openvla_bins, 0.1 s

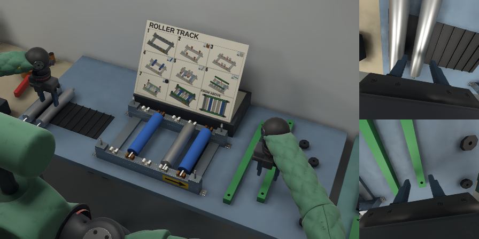R 299 186 1582, 1 72 69, 91 27 -30, 46. L -523 -75 1872, 2 72 70, 90 29 -32, 57. Base. Camera 1322, -1 -72 -69

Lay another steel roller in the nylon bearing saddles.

128 128 129 128 128 128 107 131 131 138 128 128 128 133 128 128 128
